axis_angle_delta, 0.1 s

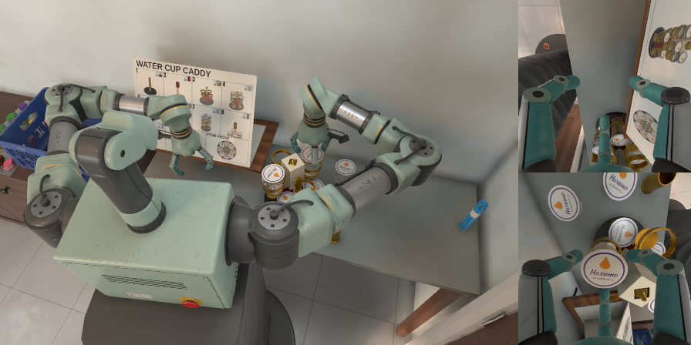R 442 -286 995, -1 0 -100, -62 79 0, 73, tips 0 -44 146, 39 22 146, -39 23 147. L 405 87 967, 0 0 -100, 94 33 0, 82, tips 0 49 146, 42 -24 146, -43 -25 146. Base. Camera -232 -266 1859, 56 13 -82, 12 -99 -7

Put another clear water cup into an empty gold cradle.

right position: -0.6 -0.9 2.6; rotation: 0.02 0.02 1.00 3.0; gripper: 8.2; thumb: 0.0 -0.5 0.1; index: 0.3 0.3 0.1; middle: -0.4 0.2 0.0
left position: 0.0 0.0 0.0; gripper: 8.2; thumb: 0.0 0.0 0.0; index: 0.0 0.0 0.0; middle: 0.0 0.0 0.0
base: 0.0 0.0 0.0
